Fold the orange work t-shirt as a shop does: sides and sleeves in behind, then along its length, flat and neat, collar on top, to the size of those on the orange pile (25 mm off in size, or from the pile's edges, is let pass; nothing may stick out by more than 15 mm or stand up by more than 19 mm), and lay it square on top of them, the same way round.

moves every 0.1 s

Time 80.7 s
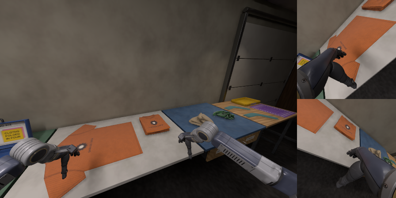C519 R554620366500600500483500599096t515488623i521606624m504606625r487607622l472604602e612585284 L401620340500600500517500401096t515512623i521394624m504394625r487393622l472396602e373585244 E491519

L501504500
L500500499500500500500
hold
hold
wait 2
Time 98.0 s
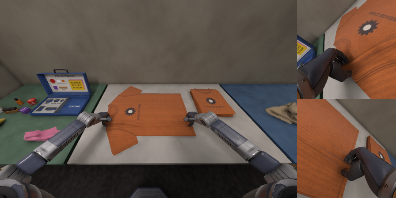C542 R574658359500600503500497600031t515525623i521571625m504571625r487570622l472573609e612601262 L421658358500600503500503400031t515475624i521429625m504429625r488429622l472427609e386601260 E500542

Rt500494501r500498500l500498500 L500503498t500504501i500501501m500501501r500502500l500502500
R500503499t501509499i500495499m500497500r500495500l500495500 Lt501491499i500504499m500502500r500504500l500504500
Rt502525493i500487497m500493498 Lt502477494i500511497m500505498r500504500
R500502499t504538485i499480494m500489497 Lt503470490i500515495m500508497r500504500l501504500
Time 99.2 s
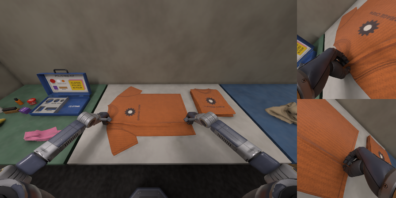C542 R574658359500600504499496600002t516542622i521559624m504560624r487558622l472559609e611601262 L421658358500600503500503400008t516461622i521439624m504437624r488439622l472437609e386601260 E500542

Rt499490502i500503500m500504501r500505500l500505500 Lt499508502i500497501m500498501r500497500l500497500
Rt499487502i500506501m500505501r500507500l500508500 Lt499510502i500496501r500495500l500496500
R500504499t499488502m500505501 Lt499510502m500498501l500496500
R500504499t499488503i500505502 L500504498t500510502i500495502
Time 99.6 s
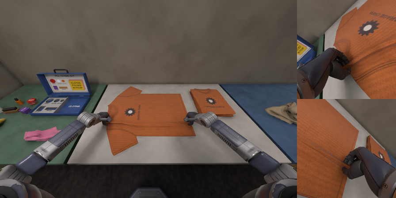C542 R574658359500600503499497600013t515535622i521563625m504563624r487564622l472567609e612601262 L421658358500600503500503400014t515466623i521438624m504436624r488435622l472433609e386601260 E500542

Rt500493502r500499500l500498500 Lt500506502i500498501m500500501r500501500l500501500
Rt501502500i500498499m500499500r500495500l500494500 Lt501496499i500501500r500505500l500505500
R500504498t501511497i500493498m500496499 L500504499t501486496i500506498m500503499
Rt502516495i500491497m500495499 Lt502481494i500508497m500504498r500504500
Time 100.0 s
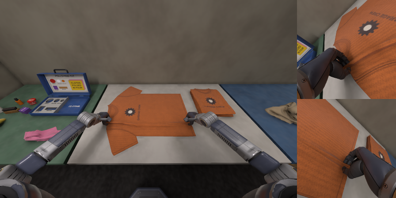C542 R574658359500600503499497600011t515536622i521562624m504563624r487561622l472562609e612601262 L421658358500600503500503400011t516464622i521438624m504437625r488439622l472437609e386601261 E500542

Rt502518493i500491497m500495498 L500503499t502483494i500509498m500504499
Rt503522489i500488495m500493498r500499500l501499500 Lt502480491i499511496m500506498l500501500
Rt503524488i499486495m500493498r500498500 Lt503476488i499514495m500507498r500501500
R500503499t504526486i499483494m500494498l500499500 L500503498t504473485i499517493m501509497r500502500l500502500
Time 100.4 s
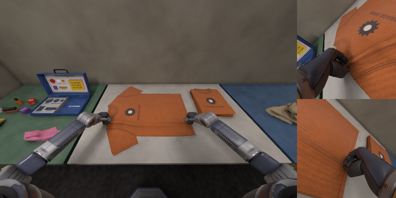C542 R574658359500600503499497600000t516545620i521559624m504557623r487559622l473561609e612601261 L421658358500600503500503400002t516457621i521440624m504439624r488440622l472438609e386601260 E500542

Rt503524487m501494498r500498500l500498500 Lt504475486i500516494l500502500
Rt503521490i500484495m501495499r500497500l500497500 L500504498t503477488r500502500l500502500
Rt502518491i499486495l500497500 Lt503475487i499517494m500509497r500502500l500502500
Rt502517492r500497500l500497500 Lt503474486
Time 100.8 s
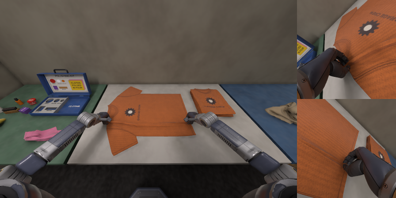C542 R574658359500600503500497600000t517545621i521559625m505557624r487556622l472558609e612601262 L421658358500600503500503400002t516456621i522440624m505439624r488442622l472441609e386601260 E500542

Rt502520490i499485494m500494498 Lt504472484i498519493m500510496r500502499
Rt503522489i500483494 L500503499t504470482i499521492m500511496r500502499l500501500
Rt504527485i499481492m500493497l500499500 Lt504469482
R500503499t504530482i498479491m500491496r500499500 Li500521491m501511496r500502500l500501500
Rt504531481i499478490l500499500 Lt505468481i498522491m501512495r500503500l500502500
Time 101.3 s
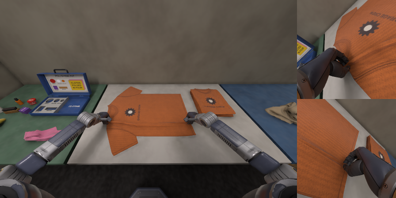C542 R574658359500600504499496600000t516545621i520559625m504556624r487554622l472556609e612601262 L421658358500600503500503400001t516457622i522441625m504440625r487443622l472442609e386601260 E500542

Lt504467481
L501503498i493521491
Lt502466480m500513495
R501504499 Lr500502499l501501500
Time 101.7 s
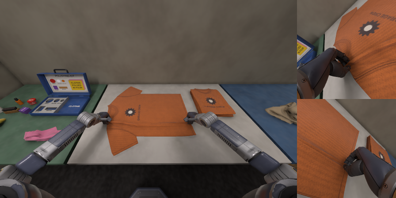C542 R574658359500600503499497600000t514545621i517559625m504555624r487553622l472555609e612601262 L421658358501600503500503400001t517457622i524441625m504440625r487445622l472444609e386601260 E500542

Li496522490
R501503499 Li497523490
hold
hold
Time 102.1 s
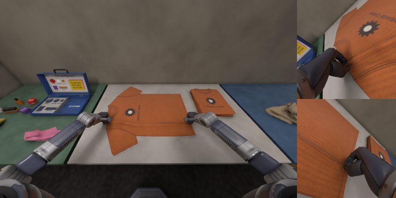C542 R574658359500600503499497600000t514545621i517559625m504555624r487553622l472555609e611601262 L421658358501600503500503400001t515457622i517441625m504441625r487446622l473445609e386601260 E500542

Lt506466480
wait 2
R501501499 L499501499r500502500
R501498499 L499498499
R501495499t506531481i503477490m501491496r500499500 L499496500l500501500
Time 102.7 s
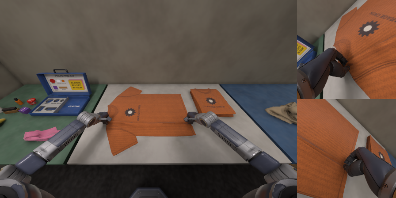C542 R574657359500600503499497600000t514545621i517559625m504556624r487553622l472555609e612601261 L421657358500600502500502400001t514457622i516440625m504441625r487446622l473445609e385601260 E500542

R501492500 L499493500m500513494
R501490500l500499500 L500490499
R500489500i499476490 L500489500
R500488500t504531481 L499488501
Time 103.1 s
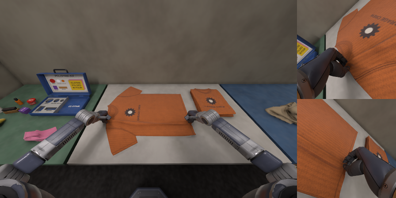C542 R574653359500600503500497600000t517546621i523558625m504555624r487552622l472554609e612599262 L421653358500600502500502400001t514457622i516440625m502442625r487447622l473446609e385599260 E500542

R500488501 L499488501
R500487501t504531481m500490495r500499500l500499500 L500488501i504524489
R501486502i495477489 L500486502
R501485502e504489506 L500485502
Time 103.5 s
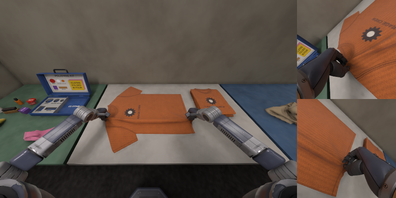C542 R575648360500600503499497600000t516547621i523559626m503555624r487552622l472553609e613597263 L421648359500600502500502400001t514457622i517440625m502442625r487447622l473446609e384597261 E500542

R501485502i495476489r500499500 L500485502
R501484502m501490496 L499484502501499500500
R501483503501500500500 L499483502502499500500e497491504
R501481503502499500500t504531481l500499500 L499482503502500500500
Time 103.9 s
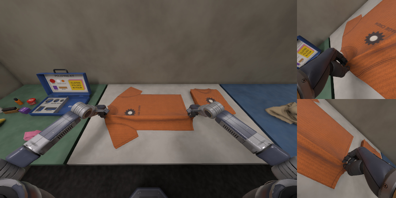C542 R575642361500600503500497600000t517547621i524558626m503555624r487551622l472553609e615593265 L421642360500600503501503400001t514457622i517440625m502442625r487446622l473446609e383594263 E500542

R500481503502499500500m501490495 L499481504
R501481504502500500500 L500481505502500500500
R501481506t504531480r500499500 L500481505
R501480506502500500500i495475488 L500481506502500500500
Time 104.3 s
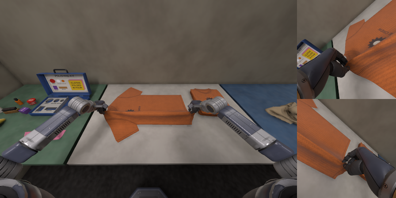C542 R575633364500600506499494600000t517548621i525559626m503554624r487550622l472552609e616590266 L421633363500600506501506400001t514457622i517440625m502442625r487446622l473446609e382591265 E500542

R500480506 L499481507502500500500
R500480507502500500500m502490495e501488508 L499480507e498488508
R501480508 L499479507502500500500e498487508
R501479508502500500500 L500479508
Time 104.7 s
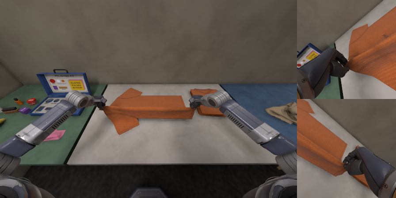C542 R575624368500600508499492600000t516548621i522559626m503554624r487550622l472552609e616585269 L420624367500600509501509400001t514457622i517440625m502442625r487446622l473446609e381586268 E500542

R500479508502500500500 L500480508502499500500
R500480508502500500500 L499480509
R500480509502500500500 L499480509502500500500
R501481509 L500480509
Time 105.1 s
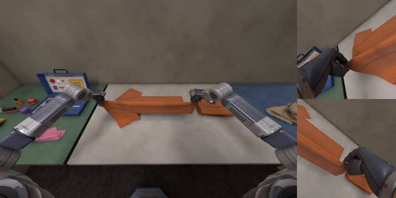C542 R575615372500599511499489599000t516548621i522559626m503554624r487550622l472552609e616582273 L420616371500599511501511401001t514457622i517440625m502442625r487446622l473446609e381582271 E500542

R500481509501500500500 L500480509502500500500
R500481510502500500500e498488510 L500481510
R500481510502500500500e498489509 L499482509502500500500
R501482509502500500500e498490508 L500482509
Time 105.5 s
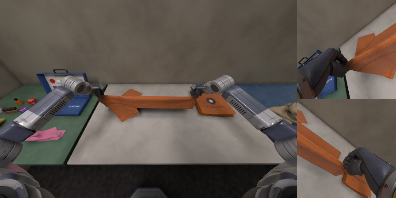C542 R575609376500599513499487599000t516548621i522559626m503554624r487550622l472552609e615577277 L420609375500599513501513401001t514456622i517440625m502442625r487446622l473446609e382578275 E500542

R500483508 L500483509
R500484509501500500500 L499483509502499501500e502488508
R500485509502500500500 L500484508
R501486507 L500486507501500500500
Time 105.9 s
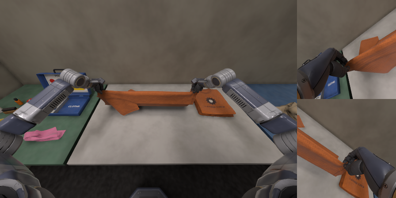C542 R575601381500599515499485599000t516548621i522559626m503554624r487550622l472552609e614573280 L420601380499599515502515401001t514456622i517440625m502442625r487446622l473446609e383573279 E500542

R500486507 L500487507501500500500
R500488507501500500500 L499487507
R500489506 L500488506501500500500
R500490505501500500500 L500490505
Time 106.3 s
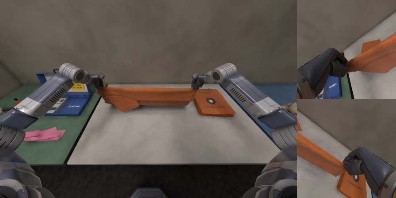C542 R575596384499599516499484599000t516548621i522559626m503554624r487550622l472552609e612571283 L420596384499599516501516401001t514456622i517440625m502442625r487446622l473446609e385571282 E500542

R500491503 L500491504501500500500
R501495501
hold
R500499499
